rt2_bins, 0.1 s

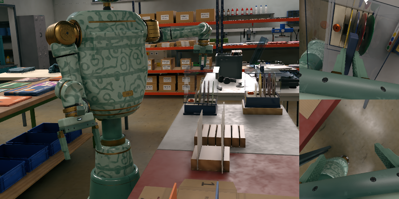R 374 -376 132, 30 0 -96, 0 -100 0, 110. L 11 686 293, -6 0 -100, 82 57 -5, 16. Base. Camera 1324 -907 524, -74 65 -21, 67 75 -4

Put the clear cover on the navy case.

0 128 128 128 128 128 128 0 128 129 128 128 128 128 255 128 128 128
